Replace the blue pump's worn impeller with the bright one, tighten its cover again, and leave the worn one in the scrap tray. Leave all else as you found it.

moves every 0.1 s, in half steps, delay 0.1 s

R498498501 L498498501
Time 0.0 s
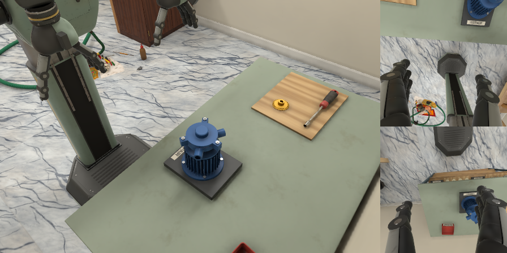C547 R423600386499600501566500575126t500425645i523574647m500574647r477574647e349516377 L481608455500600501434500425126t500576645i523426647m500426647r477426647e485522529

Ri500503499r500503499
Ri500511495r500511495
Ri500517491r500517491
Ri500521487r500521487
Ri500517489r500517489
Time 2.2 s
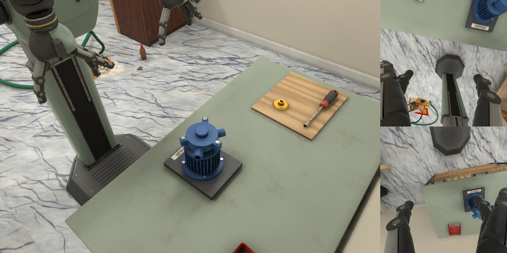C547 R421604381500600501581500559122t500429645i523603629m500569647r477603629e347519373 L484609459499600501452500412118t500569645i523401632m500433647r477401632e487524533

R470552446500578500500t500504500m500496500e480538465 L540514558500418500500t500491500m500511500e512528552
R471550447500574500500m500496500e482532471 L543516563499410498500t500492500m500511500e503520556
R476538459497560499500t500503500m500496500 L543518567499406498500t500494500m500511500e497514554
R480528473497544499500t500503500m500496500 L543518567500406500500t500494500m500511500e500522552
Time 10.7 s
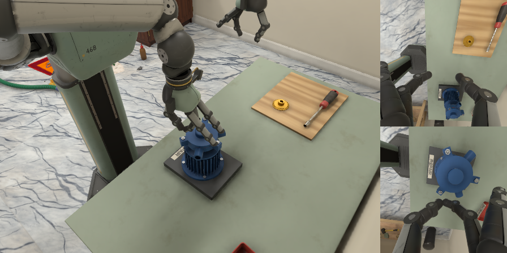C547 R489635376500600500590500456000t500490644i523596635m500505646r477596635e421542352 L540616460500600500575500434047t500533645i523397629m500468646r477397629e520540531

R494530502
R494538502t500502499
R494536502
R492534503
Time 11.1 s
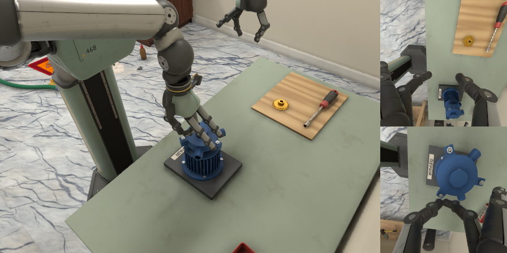C547 R488641376500600500590500456000t500490644i523596635m500505646r477596635e422546350 L540616460500600500575500434047t500533645i523397629m500468646r477397629e520540531

R492530503500492500500
R495518503500454500500m500495499e506498506
R495516503500414500500t500504498m500492497e506488513
R495516503500392500500t500505498m500490496e505486516
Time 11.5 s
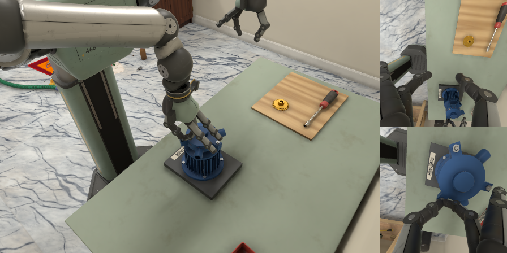C547 R488645377501600500597499477000t500492643i523596635m500505645r477596635e423544351 L540616461500600500575500434047t500533645i523397629m500468646r477397629e520540531

R493516504499386503500t500506498i500499501m500487495r500499501e506486517
R492516503499388503500t500507498i500498501m500486495r500498501e507486519
R491516501499388503500t500508498i500497502m500484495r500497502e506486517
R488516500498388501500t500509497m500483493e506486517
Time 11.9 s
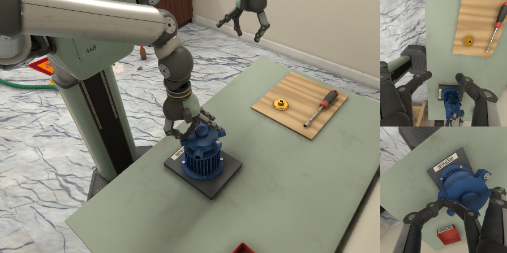C547 R488645377501600500583499556000t500492643i523594636m500504645r477594636e423540355 L540616461500600500575500434047t500533645i523397629m500468646r477397629e520540531

R488518500498396501500t500510496i500495504m500482492r500495504e506486517
R489518498499434503500t500511496i500494504m500481491r500494504
R490518495499474503500t500512495m500480490
R490518495
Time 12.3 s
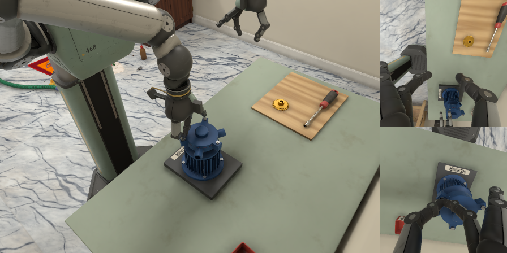C547 R488644378501600500537500593000t500492644i523589640m500504646r477589640e422536358 L540616461500600500575500434047t500533645i523397629m500468646r477397629e520540531

R490518495501500502500i500497501r500497501
Ri500497502r500497502
R490516495i500496502r500496502
R490500495i500496502r500496502
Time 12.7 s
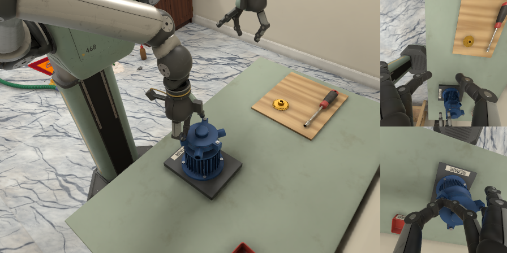C547 R488644378501600500536499593000t500492644i523585642m500504646r477585642e422536358 L540616461500600500575500434047t500533645i523397629m500468646r477397629e520540531

R491482497499508503500i500498501r500498501
R492474495501546502500i500498501r500498501
R495476496500588500500t500509496i500498501m500481490r500498501e496506491
R497486499500606500500m500481489e502514489
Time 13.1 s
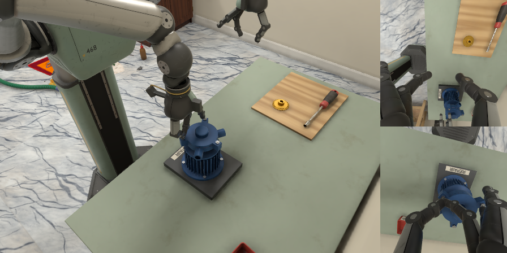C547 R487641377500600501557499582000t500494643i523582644m500504647r477582644e420536357 L540616460500600500575500434047t500533645i523397629m500468646r477397629e520540531

R498490501500610500500e505520485
R500492500500610500500i500498500r500498500e505522482
R499494498502610499500e504522483
R496494498502610499500i500498501r500498501
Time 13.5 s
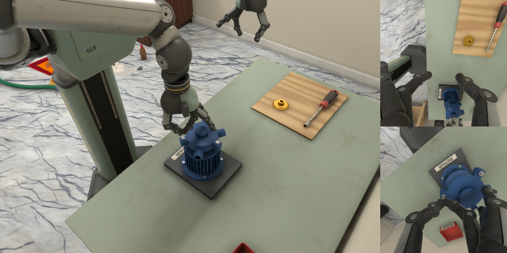C547 R487639377500600500599500515000t500494644i523579645m500505647r477579645e421540353 L541616460500600500575500434047t500533645i523397629m500468646r477397629e520540531

R496494498502604499500t500504498i500493503m500488494r500493503e503520486
R496496498500564500500t500500499i500498501m500495497r500498501
R496498500500524500500t500499499i500505498r500505498
Ri500511495m500495497r500511495
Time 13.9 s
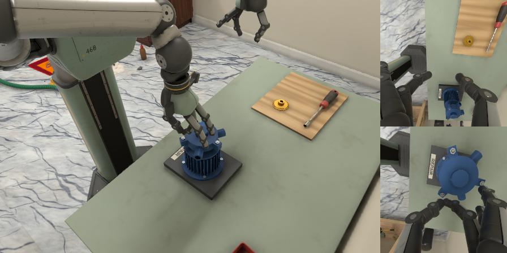C547 R487638377500600500590500456000t500492644i523575646m500506647r477575646e421543351 L540616460500600500575500434047t500533645i523397629m500468646r477397629e520540531

Ri500511494r500511494
R497500499t500501500i500508495r500508495
Ri500506497m500496498r500506497
Ri500504498r500504498
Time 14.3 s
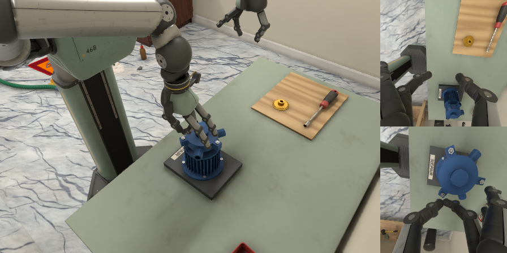C547 R487638377500600500590500456000t500491644i523587640m500505647r477587640e421543351 L540616460500600500575500434047t500533645i523397629m500468646r477397629e520540531

hold
Ri500501499r500501499
hold
R496502500
R497518502
R497536502
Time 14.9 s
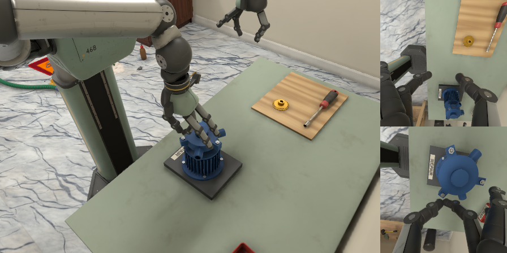C547 R487640377500600500590500456000t500491644i523591638m500505647r477591638e421544351 L540616461500600500575500434047t500533645i523397629m500468646r477397629e520540531

R496538500
R497530499500492500500
R496520500500454500500t500501499e509500506
R494518502498412501500t500501499m500497500e506488513
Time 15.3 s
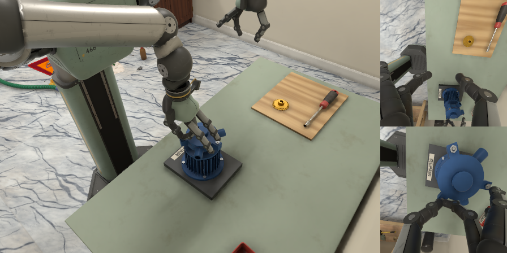C547 R488644377501600500595499469000t500490644i523591638m500504644r477591638e422545350 L540616461500600500575500434047t500533645i523397629m500468646r477397629e520540531

R494518502499392503500t500505498m500493498e507486515
R494518502499388503500t500506498i500499501m500492498r500499501e505488516
R491516501499388503500t500508497i500497502m500491497r500497502e505486516
R490516499499386503500i500496502m500489497r500496502e506486517
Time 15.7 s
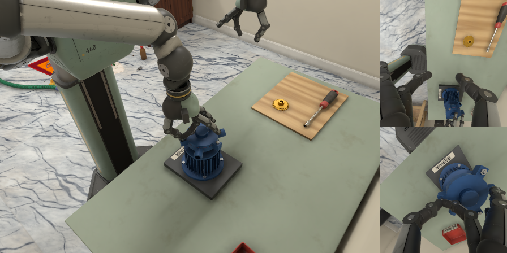C547 R488644378501600500583499556000t500491643i523590639m500503644r477590639e422540354 L540616461500600500575500434047t500533645i523397629m500468646r477397629e520540531

R490516499499386503500t500509497m500488496e507484519
R489516498498386501500t500510497i500496502m500486495r500496502e506484520
R491516497498388501500t500497502i500515489m500504503r500515489e506486520
R491516497498388501500t500501502m500501503e507500507
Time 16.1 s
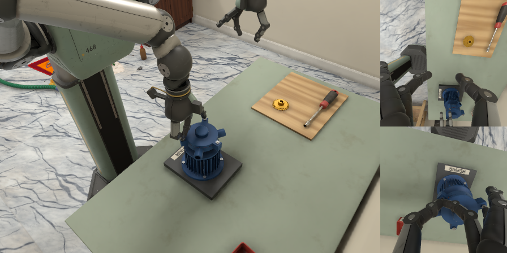C547 R488644378501600500524500597000t500491644i523589639m500503644r477589639e422535359 L540616461500600500575500434047t500533645i523397629m500468646r477397629e520540531

R492518495498388501500t500503501r500514490e508506502
R491518494499388503500e508510497
R491518494497388502500t500503498m500499500r500501499e508506502
R491518494497388502500t500508496i500496503m500491496r500497503e507510496
